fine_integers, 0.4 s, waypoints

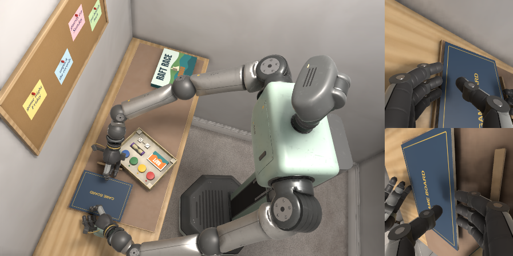R 671 -17 62, 16 57 -80, -21 -78 -59, 19, tips 0 -19 145, 23 18 146, 0 18 147, -23 18 146. L 727 153 49, 63 -53 -57, -23 -83 51, 20, tips 0 20 145, 23 -18 147, 0 -18 147, -23 -17 146. Base. Camera 487 398 1408, -13 -44 -89, -99 1 14
67123,-1711,6206,-24858,3335,-1145,1939,0,-1907,14463,2303,1757,14632,0,1803,14662,-2303,1791,14622,72717,15262,4852,23582,-300,9536,1970,0,1979,14514,2303,-1777,14683,0,-1761,14662,-2303,-1728,14632,0,0,0

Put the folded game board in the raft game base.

67299,-1276,6151,-24859,3333,-1150,2001,0,-1952,14476,2303,1806,14626,0,1831,14622,-2303,1828,14633,72506,14737,5019,23589,-300,9524,1948,0,1929,14521,2303,-1767,14703,0,-1752,14680,-2303,-1896,14736,10,7,1
